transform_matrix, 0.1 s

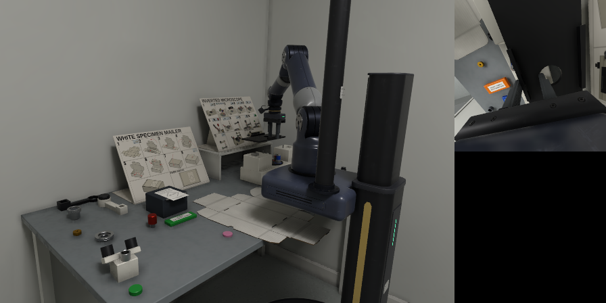R 489 -388 977, -1 0 -100, 100 -6 -1, 37. Base. Camera -442 996 1265, 66 -72 -22, -74 -68 2
matrix: 0.061 0.998 -0.015 0.489 0.998 -0.061 0.000 -0.388 -0.001 -0.015 -1.000 0.977; gripper: 0.037
base: 0.000 0.000 0.000

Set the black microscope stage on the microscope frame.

matrix: 0.009 1.000 0.001 0.494 1.000 -0.009 0.001 -0.408 0.001 0.001 -1.000 0.970; gripper: 0.000
